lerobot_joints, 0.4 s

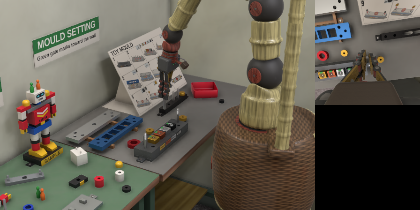R joints 40 6 38 103 3 26 -15, 425 -319 141, 11 -6 -99, -46 -89 1, 9. Torso joints 343. Base. Camera 149 1698 1017, 14 -90 -42, -99 -15 0
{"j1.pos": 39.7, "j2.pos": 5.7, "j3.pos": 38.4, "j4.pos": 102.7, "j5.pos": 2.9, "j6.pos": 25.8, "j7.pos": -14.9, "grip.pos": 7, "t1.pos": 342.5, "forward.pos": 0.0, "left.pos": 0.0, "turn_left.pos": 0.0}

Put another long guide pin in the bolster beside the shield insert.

{"j1.pos": 30.9, "j2.pos": -1.5, "j3.pos": 40.4, "j4.pos": 110.1, "j5.pos": 8.1, "j6.pos": 24.9, "j7.pos": -35.3, "grip.pos": 0, "t1.pos": 342.5, "forward.pos": 0.1, "left.pos": -0.2, "turn_left.pos": 0.0}
